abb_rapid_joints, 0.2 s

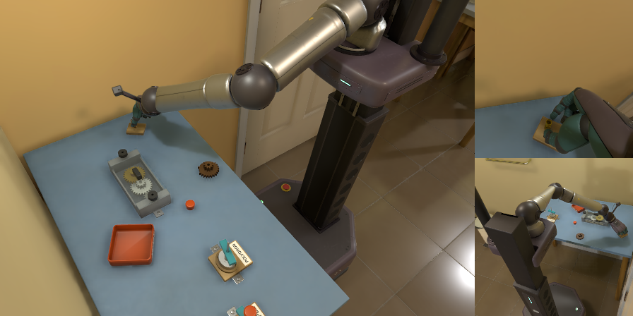R joints -3 108 -63 65 50 26 103, 525 -409 44, 35 -24 -90, -57 -82 0, 9, tips 15 29 124, 16 65 125, 6 43 74, -10 40 66, -22 39 59. Torso joints 879. Base. Camera 834 506 899, -43 -51 -74, -80 59 6
MoveAbsJ [-3.3,107.8,-63.0,65.3,49.7,25.6,102.6], vmax, fine, tool0;
g_MoveTo 9.4;
Set_thumb [15.4,29.4,123.8];
Set_index [15.7,64.6,125.0];
Set_middle [6.5,43.0,74.2];
Set_ring [-9.8,39.9,65.7];
Set_little [-21.6,39.1,59.1];
Set_torso [879.4];
Set_base [0.0,0.0,0.0];

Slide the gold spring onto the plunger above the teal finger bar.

MoveAbsJ [-2.6,108.9,-63.7,63.3,49.5,26.2,103.8], vmax, fine, tool0;
g_MoveTo 6.5;
Set_thumb [15.3,31.2,124.0];
Set_index [15.7,61.7,125.3];
Set_middle [6.4,42.8,74.2];
Set_ring [-9.9,40.0,66.8];
Set_little [-21.5,39.1,60.1];
Set_base [-0.2,0.0,0.0];
